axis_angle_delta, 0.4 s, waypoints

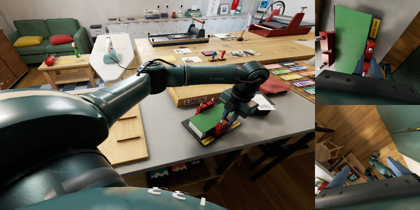R 319 -362 1093, -2 0 -100, -85 -53 1, 110. L 545 78 926, 0 1 -100, -32 -95 -1, 20. Base. Head 41 42. Camera 92 55 1329, 56 49 -67, 66 -75 0

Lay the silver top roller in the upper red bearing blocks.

right position: 0.0 0.0 0.0
left position: 0.0 0.0 1.1; rotation: 0.43 0.90 0.07 0.1; gripper: 3.3
